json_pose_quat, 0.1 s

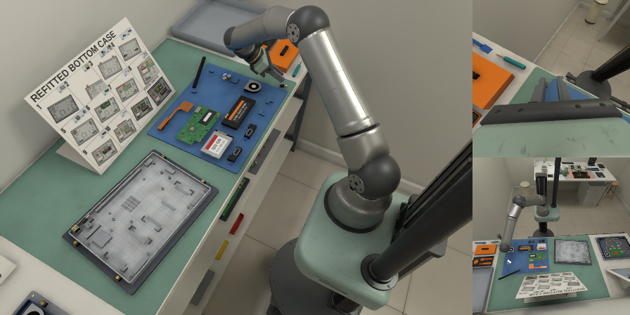R 429 -378 68, -68 -31 -67, -53 84 14, 22. Base. Camera 134 537 891, 26 -51 -82, -88 -47 1
{"arm": {"position": [0.429, -0.378, 0.068], "rotation": [0.405, 0.280, -0.869, 0.048], "gripper": 0.022}, "base": [0.000, 0.000, 0.000]}

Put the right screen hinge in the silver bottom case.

{"arm": {"position": [0.423, -0.397, 0.055], "rotation": [0.404, 0.306, -0.860, 0.063]}}
